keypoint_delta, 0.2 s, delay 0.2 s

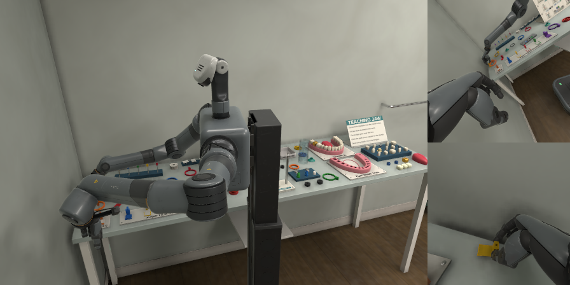R -679 860 1307, -5 93 -35, -99 -9 -10, 4, tips 16 32 123, 25 61 124, 6 44 66, -13 41 58. L -392 648 769, 1 100 0, 39 -1 -92, 16, tips 17 -23 124, 25 -68 124, 6 -43 75, -13 -40 67. Base. Camera 1754, -2 40 92, 100 4 0

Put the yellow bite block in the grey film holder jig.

R518426498497499499506500500t503509498i499492498m500501498r500500499 L500500500502500496499500504t500501500i500500500m500500499r500500499 B500500500
